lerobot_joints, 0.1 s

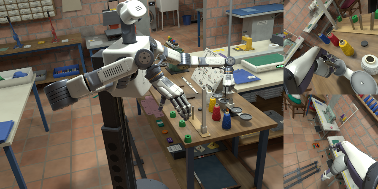R joints 65 110 -39 135 -92 79 -132, 359 -420 475, 0 -1 -100, 96 -29 0, 96, tips 15 -12 123, 21 106 124, 4 106 125, -13 107 122, -28 104 102. L joints 40 45 -22 45 84 -96 -107, 527 466 114, 0 -1 -100, -2 100 -1, 13, tips 21 -32 124, 24 -63 126, 5 -57 123, -9 -40 58, -22 -40 52. Torso joints 830. Base. Camera 549 -1262 976, -31 84 -44, 95 30 -10
{"right_j1.pos": 65.4, "right_j2.pos": 109.9, "right_j3.pos": -38.6, "right_j4.pos": 134.6, "right_j5.pos": -91.5, "right_j6.pos": 78.5, "right_j7.pos": -132.0, "right_grip.pos": 100, "right_thumb_x.pos": 15.0, "right_thumb_y.pos": -12.0, "right_thumb_z.pos": 123.1, "right_index_x.pos": 21.1, "right_index_y.pos": 105.7, "right_index_z.pos": 124.2, "right_middle_x.pos": 4.0, "right_middle_y.pos": 106.3, "right_middle_z.pos": 125.3, "right_ring_x.pos": -12.5, "right_ring_y.pos": 106.7, "right_ring_z.pos": 121.6, "right_little_x.pos": -28.1, "right_little_y.pos": 104.4, "right_little_z.pos": 102.2, "left_j1.pos": 40.3, "left_j2.pos": 44.8, "left_j3.pos": -21.9, "left_j4.pos": 44.9, "left_j5.pos": 83.7, "left_j6.pos": -95.6, "left_j7.pos": -107.4, "left_grip.pos": 14, "left_thumb_x.pos": 21.3, "left_thumb_y.pos": -31.6, "left_thumb_z.pos": 123.8, "left_index_x.pos": 24.4, "left_index_y.pos": -62.9, "left_index_z.pos": 125.7, "left_middle_x.pos": 4.9, "left_middle_y.pos": -56.7, "left_middle_z.pos": 123.2, "left_ring_x.pos": -9.2, "left_ring_y.pos": -40.3, "left_ring_z.pos": 57.8, "left_little_x.pos": -21.9, "left_little_y.pos": -40.0, "left_little_z.pos": 52.3, "t1.pos": 829.9, "forward.pos": 0.0, "left.pos": 0.0, "turn_left.pos": 0.0}

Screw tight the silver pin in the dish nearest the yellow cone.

{"right_j1.pos": 65.3, "right_j2.pos": 109.7, "right_j3.pos": -38.5, "right_j4.pos": 134.6, "right_j5.pos": -91.6, "right_j6.pos": 78.7, "right_j7.pos": -131.9, "right_grip.pos": 100, "right_thumb_x.pos": 14.9, "right_thumb_y.pos": -12.0, "right_thumb_z.pos": 123.1, "right_index_x.pos": 21.1, "right_index_y.pos": 105.6, "right_index_z.pos": 124.2, "right_middle_x.pos": 3.9, "right_middle_y.pos": 106.3, "right_middle_z.pos": 125.3, "right_ring_x.pos": -12.6, "right_ring_y.pos": 106.7, "right_ring_z.pos": 121.6, "right_little_x.pos": -28.2, "right_little_y.pos": 104.3, "right_little_z.pos": 102.2, "left_j1.pos": 40.2, "left_j2.pos": 44.7, "left_j3.pos": -21.9, "left_j4.pos": 44.9, "left_j5.pos": 83.5, "left_j6.pos": -95.4, "left_j7.pos": -107.3, "left_grip.pos": 32, "left_thumb_x.pos": 15.1, "left_thumb_y.pos": -24.0, "left_thumb_z.pos": 124.3, "left_index_x.pos": 24.0, "left_index_y.pos": -68.4, "left_index_z.pos": 125.7, "left_middle_x.pos": 5.9, "left_middle_y.pos": -67.8, "left_middle_z.pos": 124.5, "left_ring_x.pos": -9.8, "left_ring_y.pos": -39.9, "left_ring_z.pos": 62.7, "left_little_x.pos": -20.9, "left_little_y.pos": -39.0, "left_little_z.pos": 56.3, "t1.pos": 829.9, "forward.pos": -0.1, "left.pos": 0.2, "turn_left.pos": 0.0}
